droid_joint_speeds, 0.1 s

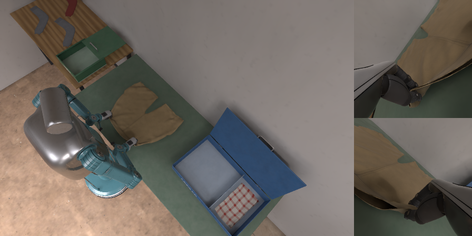R joints 22 39 -89 105 -27 -66 102, 308 -138 39, 16 5 -99, 99 0 16, 0, tips 15 37 125, 21 51 126, 8 50 125. L joints 28 37 -96 105 -23 -80 97, 309 171 39, 16 18 -97, -99 0 -16, 0, tips 15 -38 125, 22 -49 125, 4 -46 125. Torso joints 476. Base. Camera 101 -729 1827, 31 27 -91, 72 -69 4

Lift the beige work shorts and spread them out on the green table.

[-0.02, -0.01, 0.00, 0.01, -0.02, -0.02, 0.00, 1.00, 0.000, 0.000, 0.000, 0.000, 0.000, 0.000, 0.000, 0.000, 0.000, -0.04, 0.01, -0.01, 0.00, -0.05, 0.00, 0.03, 1.00, 0.000, 0.000, 0.000, 0.000, 0.000, 0.000, 0.000, 0.000, 0.000, -0.001, 0.000, 0.000, 0.00]
